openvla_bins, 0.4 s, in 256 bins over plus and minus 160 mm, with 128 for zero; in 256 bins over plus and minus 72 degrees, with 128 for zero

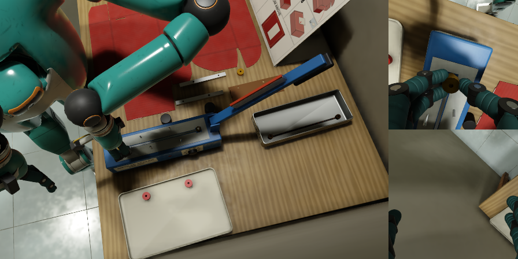R -334 146 543, -19 70 69, 54 -51 67, 126, tips 0 -75 146, 12 74 147, -12 74 147. L -194 42 776, 5 35 93, -46 -82 34, 11, tips 0 14 145, 12 -14 146, -12 -14 147. Base. Camera 829, -5 -34 -94

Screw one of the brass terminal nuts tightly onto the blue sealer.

128 128 128 128 128 128 255 128 128 128 128 128 128 128 128 128 130 128 128 133 156 205 0 128 128 128 128 128 128 128 128 128 128 128 128
